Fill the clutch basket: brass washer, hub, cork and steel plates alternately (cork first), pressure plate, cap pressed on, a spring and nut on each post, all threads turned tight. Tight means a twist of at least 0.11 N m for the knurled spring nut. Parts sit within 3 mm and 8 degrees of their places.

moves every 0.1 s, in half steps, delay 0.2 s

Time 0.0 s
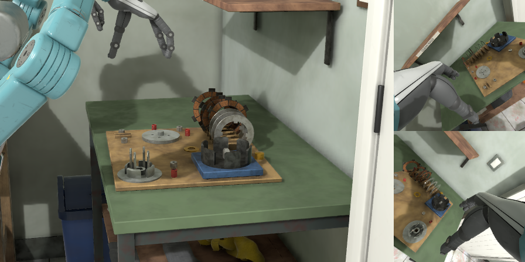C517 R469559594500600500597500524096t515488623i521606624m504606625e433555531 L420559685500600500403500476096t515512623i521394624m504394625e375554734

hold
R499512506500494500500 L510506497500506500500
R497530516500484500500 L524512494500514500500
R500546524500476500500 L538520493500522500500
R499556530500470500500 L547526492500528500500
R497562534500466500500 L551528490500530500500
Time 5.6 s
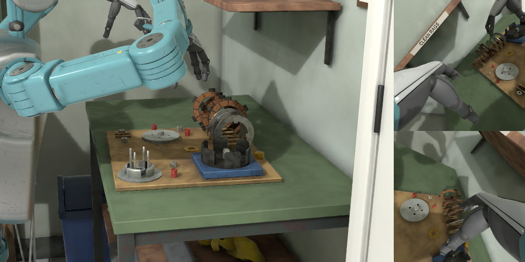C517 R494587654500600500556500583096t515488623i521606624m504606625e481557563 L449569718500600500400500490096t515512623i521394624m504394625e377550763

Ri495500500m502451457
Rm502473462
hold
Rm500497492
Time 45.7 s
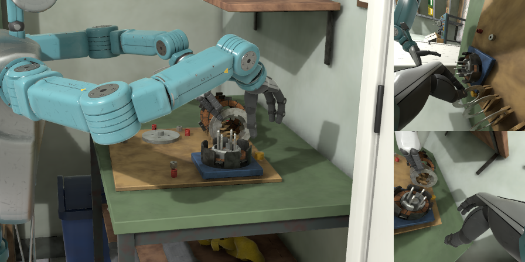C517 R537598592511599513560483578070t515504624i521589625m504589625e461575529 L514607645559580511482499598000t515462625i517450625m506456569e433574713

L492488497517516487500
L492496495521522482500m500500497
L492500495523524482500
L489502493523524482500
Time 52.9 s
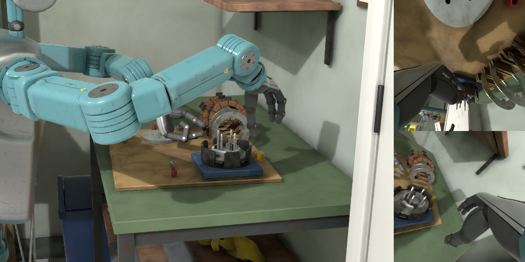C517 R537598592511599513560483578070t515504624i521589625m504589625e461575529 L501617642594509466522410537001t515465624i516442625m506456574e427591727

L494490529477476518500
L494490529475478518500
L495490531475478518500
L497490530477478518500
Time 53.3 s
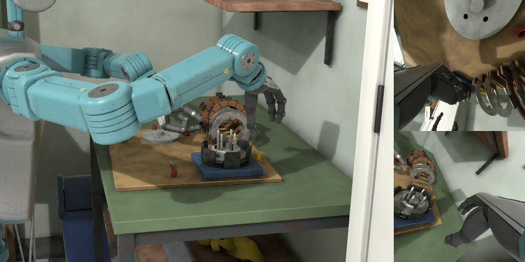C517 R537598592511599513560483578070t515504624i521589625m504589625e461575529 L500614650597519482526423559001t515465624i516442625m506456574e425592731

L497488530477476516500
L496488528477476518500
L497488530477478518500
L497490530477478518500
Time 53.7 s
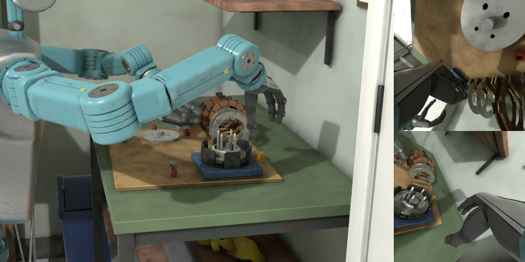C517 R537598592511599513560483578070t515504624i521589625m504589625e461575529 L499612657595530494524438575001t515465624i516442625m506456574e422594734

L497490530477478518500
L499488530477476516500
L499490532477476518500
L499490532477478518500
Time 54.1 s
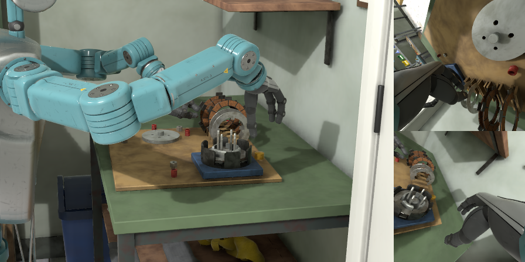C517 R537598592511599513560483578070t515504624i521589625m504589625e461575529 L498611664591541503518453586001t515465624i516442625m506456574e420595737

L499488532477478518500
L499488530477476518500
L499490530477476518500
L499490532477478516500
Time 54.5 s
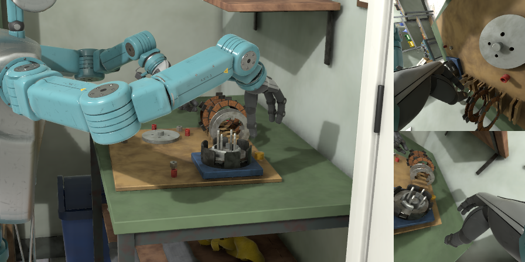C517 R537598592511599513560483578070t515504624i521589625m504589625e461575529 L497609671584554510508471595001t515465624i516442625m506456574e418596740

L499490534477478518500
L499490534477476518500
L499490532477478516500
L500494524483484513500
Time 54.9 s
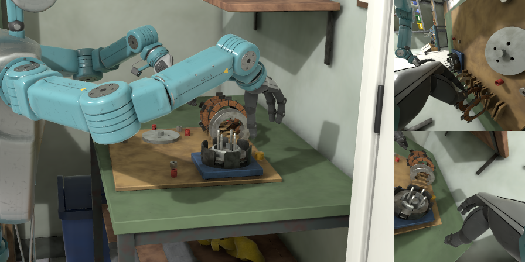C517 R537598592511599513560483578070t515504624i521589625m504589625e461575529 L497607678573567513494488599001t515465624i516442625m506456574e416597742

L499496514491490509500
hold
L500498502498498500500
hold
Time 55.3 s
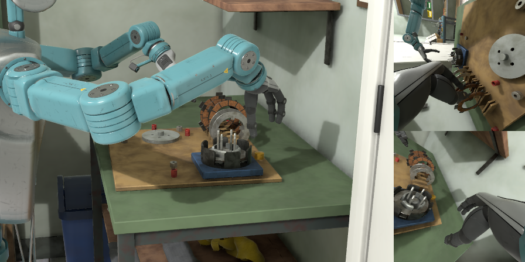C517 R537598592511599513560483578070t515504624i521589625m504589625e461575529 L496606683564575513481499598001t515465624i516442625m506456574e414597744

hold
hold
L512510503
L525520506
L527522506500502500500
